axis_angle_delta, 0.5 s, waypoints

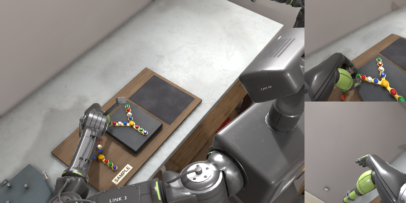R 368 -255 489, 30 95 6, 95 -30 7, 96, tips 15 -12 123, 21 106 124, 4 106 125, -13 107 122, -28 104 102. L 514 172 57, -3 -38 -92, -100 7 0, 7, tips 15 -31 124, 15 -63 125, 7 -43 72, -10 -40 65, -21 -39 58. Camera -157 536 1093, 48 -41 -78, -65 -76 0

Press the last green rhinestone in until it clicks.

right position: 0.0 0.0 0.0
left position: 0.0 -0.3 0.7; rotation: 1.00 -0.08 0.00 16.8; gripper: 0.0; thumb: 0.0 -1.0 0.0; index: 0.1 1.1 0.0; middle: 0.0 0.0 0.1; ring: 0.0 0.0 0.1; little: 0.0 0.0 0.1
